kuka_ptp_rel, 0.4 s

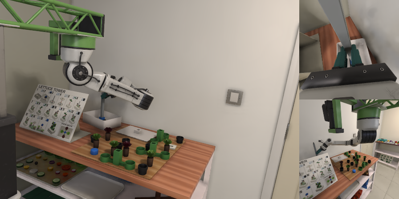R joints 38 67 -86 85 -78 46 -45, 880 247 206, 19 80 -57, 97 -23 0, 17. Torso joints 504. Base. Camera -458 -707 570, 89 40 -21, 43 -90 10

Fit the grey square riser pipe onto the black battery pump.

PTP_REL {A1 0.00, A2 -0.24, A3 0.00, A4 -0.21, A5 0.19, A6 0.03, A7 -0.38}
GRIP(7.9)
